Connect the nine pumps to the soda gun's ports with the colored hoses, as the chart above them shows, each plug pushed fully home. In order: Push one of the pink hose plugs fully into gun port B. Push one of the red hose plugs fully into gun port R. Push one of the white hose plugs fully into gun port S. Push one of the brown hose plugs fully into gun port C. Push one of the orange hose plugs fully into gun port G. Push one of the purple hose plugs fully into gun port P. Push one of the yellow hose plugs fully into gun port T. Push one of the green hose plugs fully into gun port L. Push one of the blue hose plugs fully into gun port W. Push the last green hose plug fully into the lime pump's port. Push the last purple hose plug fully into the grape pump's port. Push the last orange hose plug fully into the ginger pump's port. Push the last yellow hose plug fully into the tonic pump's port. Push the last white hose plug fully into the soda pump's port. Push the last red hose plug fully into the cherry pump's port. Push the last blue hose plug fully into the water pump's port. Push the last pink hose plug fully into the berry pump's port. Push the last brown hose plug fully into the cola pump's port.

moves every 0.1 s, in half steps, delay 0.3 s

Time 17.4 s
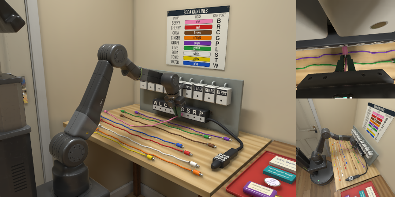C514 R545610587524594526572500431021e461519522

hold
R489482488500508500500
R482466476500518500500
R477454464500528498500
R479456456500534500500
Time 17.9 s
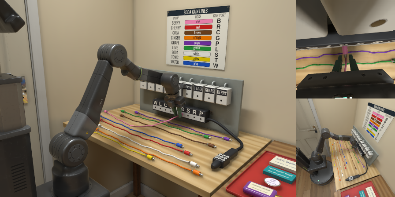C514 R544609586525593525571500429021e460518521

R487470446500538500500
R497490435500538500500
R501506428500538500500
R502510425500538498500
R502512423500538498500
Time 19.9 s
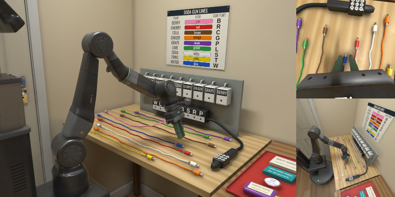C514 R540613511530593479444499417021e450507497

R497504478500510500500
R498500492
hold
hold
R499512502500502500497
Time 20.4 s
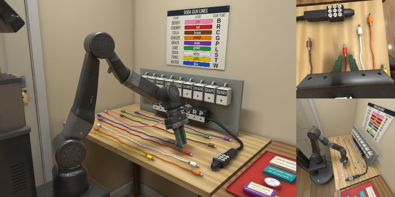C514 R539615501527593474432500427021e452507495

R499526504
R501534504
R499532502
R498528500
R498520500500500498500
R500510500
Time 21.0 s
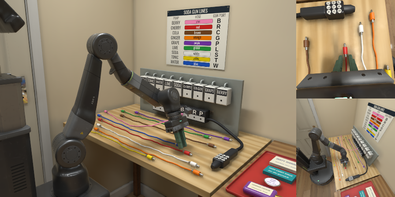C514 R540620502527593474431499427018e456509498

R498502499
hold
R498498499500500500481
hold
hold
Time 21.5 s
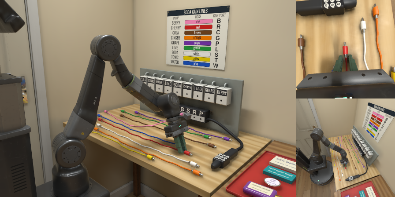C514 R540624502527593474431500427018e457510498

hold
hold
hold
hold
hold
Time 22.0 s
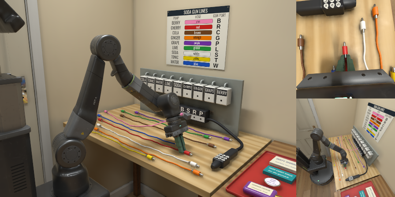C514 R540624502527593474431500427007e457510498

R500478502500492500500
R501458506500482500500
R502454518500472500500
R504462534500466500500
R507472546500464500500
R508480551500462500500
R509486555500462500500
R507488556502462500500
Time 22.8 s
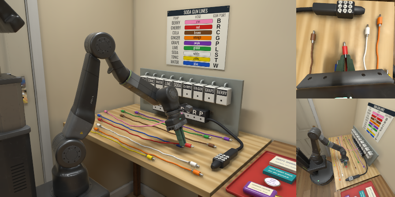C514 R541615507532593480449499414007e451507496

R507488556502462500500
R507488556500462500500
R506488558500462500500
R508488558500462500500
R507488556500462502500
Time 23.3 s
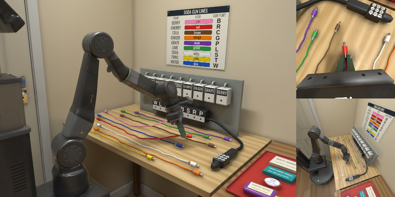C514 R544611522537593493482500402007e450507498

R505488556502462501500
R505488556502462500500
R505488556500462500500
R505488556500462500500
R507490556502462500500
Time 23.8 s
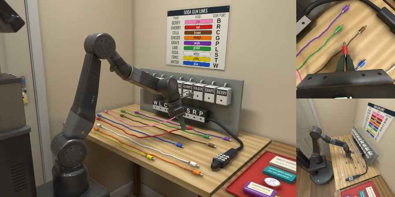C514 R546609538536593507518500402007e452508502

R509492555502462500500
R512496557500462500500
R517504560500464500500
R519512559500466500500
R518514547500472500500
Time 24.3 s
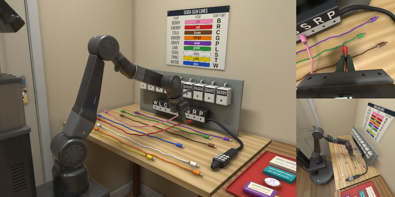C514 R549607553532593519552500414007e456511506

R514512534502480500500
R506506517502490500500
hold
hold
hold
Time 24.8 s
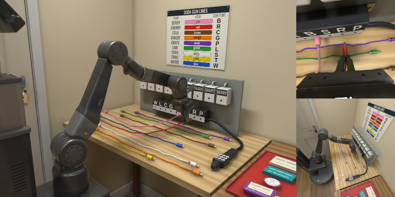C514 R554610566526593527572500430007e463516512

R508496508
R519494518500498500500
R519496520
R516498517
R512498514
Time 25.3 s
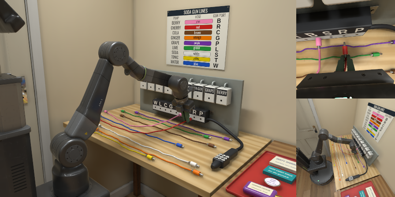C514 R555609567526593527572500430007e465517514

R512498514
R516498517501500498500
R520500522503500495500
R522498523
R525498527507502494500
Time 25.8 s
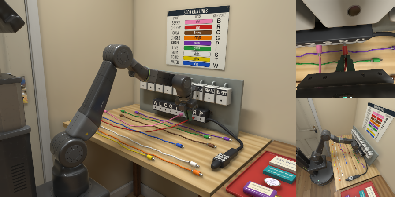C514 R559609571525593526572500431007e468520517

R525500527
R520500522506500492500
hold
hold
R512498514505500495500
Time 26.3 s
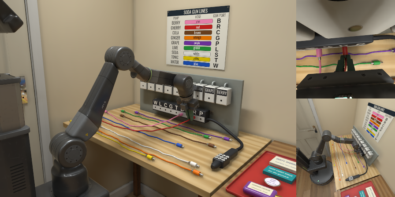C514 R560610573524594526572500431008e470522518

R506498507
R503498503
R500498500503500497514
R498498500
hold
hold
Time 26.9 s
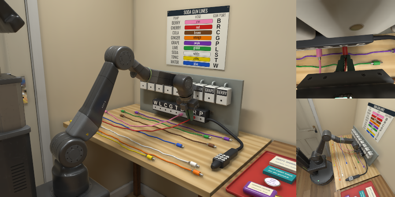C514 R560610573525593526572500431007e469521517

hold
hold
hold
hold
hold
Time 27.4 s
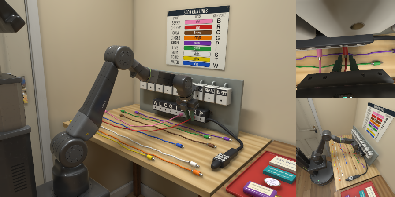C514 R560610573526593527572500431021e468520517

R491482488500508500500
R482466476500518500500
R474454461500526500500
R473456449500534500500
R480474435500538500500
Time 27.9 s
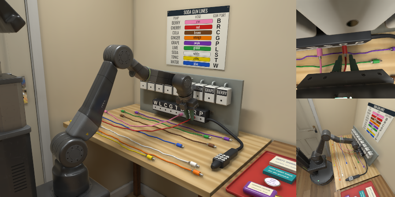C514 R558606570527593525568500426021e465518515

R488494427498538500500
R491508420498538500500
R490512416500538500500
R489512412500538498500
R489514412498538500500
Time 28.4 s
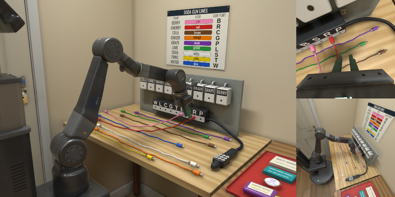C514 R553601553534593515539500408021e457511507

R489514412500538500500
R489514412500538500500
R487514413500538500500
R487514413498538500500
R487514413498538500500
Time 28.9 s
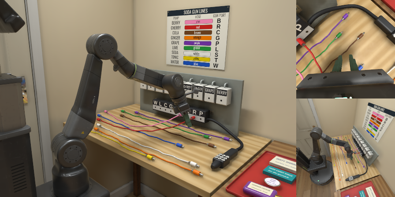C514 R551605529537593502505500400021e453508499

R487514413500538500500
R487514413500540498500
R487514413498540499500
R485514413498538500500
R485514413500538500500
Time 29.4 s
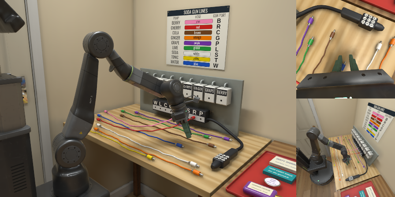C514 R547610506536593489469500405021e451506493

R485514415500536500500
R487514421500534500500
R489510439498528500500
R492506457498520500500
R495504479
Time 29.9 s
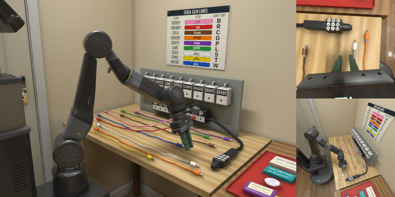C514 R543614483529593477438500421021e452506488

R498500492500504500500
R498498500
hold
hold
hold
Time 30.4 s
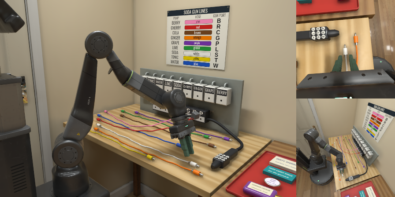C514 R542615477527593474431500428021e453506487

R499512502500500498497
R497526503
R497532503
R496532501
R498528500
R498520500
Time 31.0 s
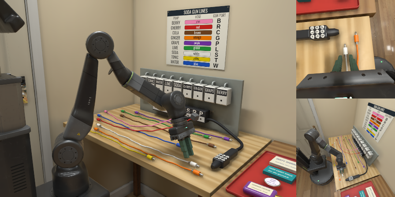C514 R542618477527593474431500428021e455507488

R498510500
hold
hold
R498498500500500500481
hold
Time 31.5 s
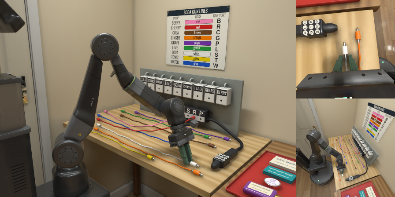C514 R542624477527593474431500428018e458508489

hold
hold
hold
hold
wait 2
R500480500500494500500
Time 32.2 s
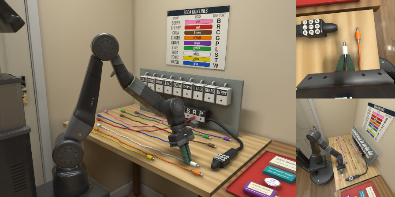C514 R542624477527593474431500428008e458508489

R499460504500486500500
R498452525500478500500
R498456550500470500500
R498466568500464500500
R498478577500464500500
R499484581500464500500
R498486583500464500500
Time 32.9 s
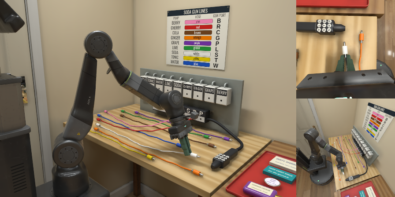C514 R542614485532593479446500416008e450506489

R495486581502462500500
R497484581502462500500
R497484581500464500500
R495486581500464502500
R495486581500464502500
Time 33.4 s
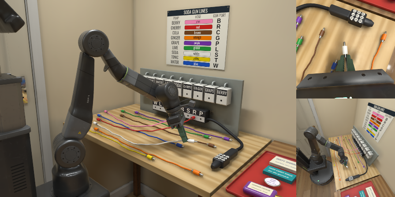C514 R542610507537593491478500402008e446505492

R497484581502464500500
R495484581502464500500
R495484581500462500500
R495486581500462500500
R495486580500464500500
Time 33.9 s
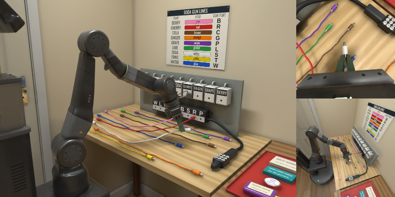C514 R542606529537593504512500401008e446506497

R495486580502464500500
R495488580502464500500
R497496579500464500500
R501506580500464500500
R512522573500468502500
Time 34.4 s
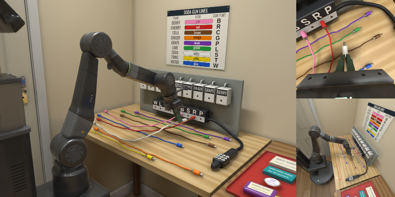C514 R541603551534593516545499411008e449508503

R522532565500472502500
R522530548502480500500
R513520530502486500500
R505506513
hold
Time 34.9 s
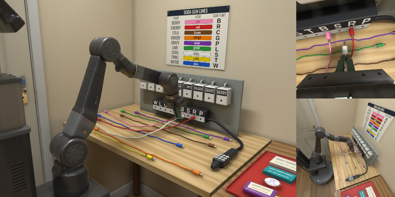C514 R545608571527593525569500428008e458514513

hold
hold
R508496508
R518496516
R519498518
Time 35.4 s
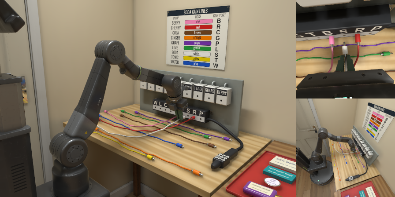C514 R546610574526593527572500431008e459515515

R516498515
R514496513
R514498513501500498500
R514498517
R517498519
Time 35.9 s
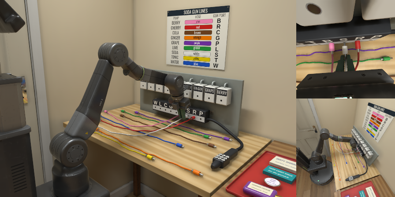C514 R550609578525593526572500431008e463518518

R520498522503500495500
R523500525507500494500
R520500522
hold
hold
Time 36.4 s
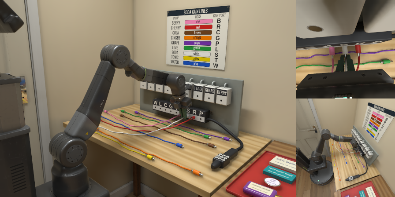C514 R552609580525593526572500431008e465520520

R514500513505500495500
R506500507
R500500502503500495500
R498500499501500498514
R497500497
hold
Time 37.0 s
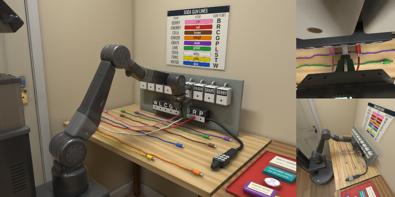C514 R552609580525593527572500431008e464519519

hold
R498498499
hold
hold
hold
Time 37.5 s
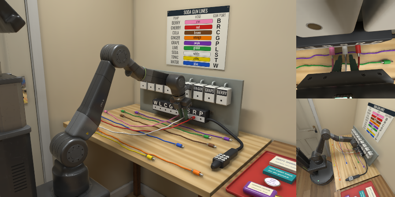C514 R552610579526593527572500431022e464519519

R489484490500494500500
R479468482500486500500
R468454479500476500500
R457452486500470500500
R448464505500466500500
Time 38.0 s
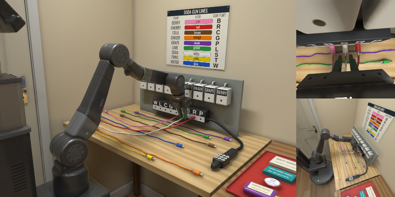C514 R550606578525593528576500434022e462517516

R438484525500466500500
R433500539500464500500
R428506544500464500500
R424512543500464500500
R424514543500464500500
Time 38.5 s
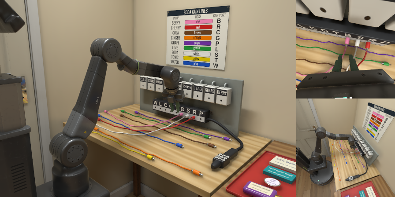C514 R536600581515593534592499461022e454512512

R425514545500464500500
R425516545500464500500
R422516544500466502500
R422516544500466502500
R422514544500464500500
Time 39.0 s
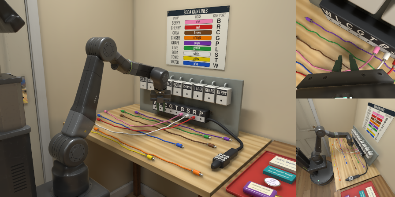C514 R516604594503593537600499494022e449512516

R424514543500464500500
R424516541500464502500
R424516541500464502500
R424514541500464500500
R424514541502464500500
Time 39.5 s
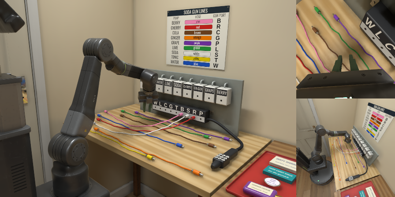C514 R495608606490593536596500527022e445513522

R426516543502464500500
R427514540500466500500
R429514538500466502500
R434512535500470502500
R451510526500476500500
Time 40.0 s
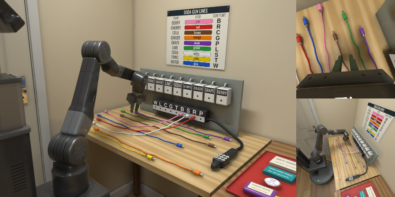C514 R475613618480593530582499557022e441516530

R467506518500484500500
R483502508
hold
hold
hold
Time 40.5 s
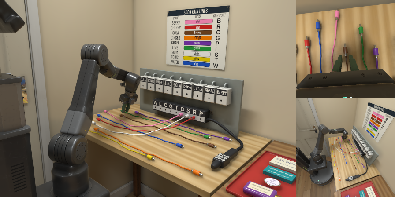C514 R463616625474593526570500571022e439520536

hold
R499498496500498500500
R501496496
hold
R501498498
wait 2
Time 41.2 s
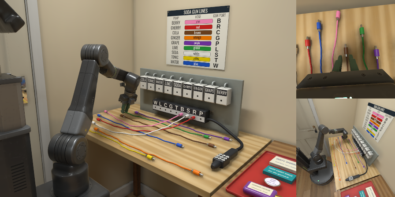C514 R463615625473593525569500572022e439520536

R502510500502500500497
R504524499
R504530499
R502528500500500502500
R500524498
R500518498
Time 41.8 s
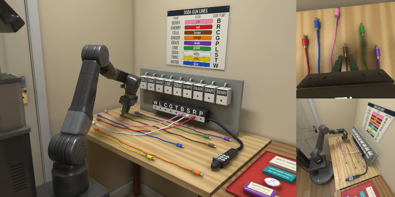C514 R464620625474593526569499572019e440521538

R500508498
hold
hold
R501498498502500500481
hold
